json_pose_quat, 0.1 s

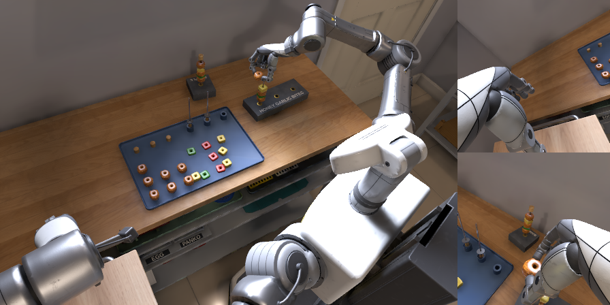R 578 -244 198, 1 35 -94, 100 -3 0, 14, tips 16 30 122, 18 72 123, 7 47 72, -11 46 64. L 359 504 324, 0 0 -100, -100 0 0, 104, tips 9 10 133, 25 -112 135, 6 -113 135, -11 -113 131. Camera 33 485 967, 39 -45 -80, -69 -72 6
{"right": {"position": [0.578, -0.244, 0.198], "rotation": [0.123, -0.706, -0.687, -0.126], "gripper": 0.014, "thumb": [0.016, 0.030, 0.122], "index": [0.018, 0.072, 0.123], "middle": [0.007, 0.047, 0.072], "ring": [-0.011, 0.046, 0.064]}, "left": {"position": [0.359, 0.504, 0.324], "rotation": [0.001, 0.707, -0.707, 0.000], "gripper": 0.104, "thumb": [0.009, 0.010, 0.133], "index": [0.025, -0.112, 0.135], "middle": [0.006, -0.113, 0.135], "ring": [-0.011, -0.113, 0.131]}}

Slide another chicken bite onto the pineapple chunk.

{"right": {"position": [0.583, -0.283, 0.201], "rotation": [0.122, -0.712, -0.680, -0.126], "gripper": 0.000, "thumb": [0.016, 0.033, 0.122], "index": [0.019, 0.068, 0.122], "ring": [-0.011, 0.046, 0.063]}, "left": {"rotation": [0.000, 0.707, -0.707, 0.000]}}
